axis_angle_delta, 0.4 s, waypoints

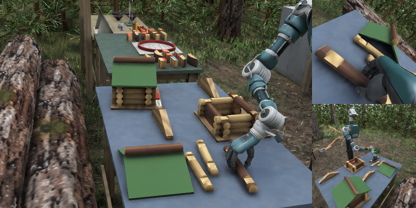R 477 174 30, 0 -1 -100, 100 -4 0, 28, tips 16 25 124, 21 68 126, 4 67 126, -13 67 122, -28 63 109. Base. Camera 1099 1201 789, -24 -88 -41, -97 24 4

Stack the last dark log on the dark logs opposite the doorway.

position: -0.6 -3.8 6.9; gripper: 1.3; thumb: 0.1 2.1 -0.6; index: 0.0 -1.3 -0.3; middle: 0.0 -0.7 -0.2; ring: 0.0 -0.2 0.0; little: 0.0 0.0 0.0
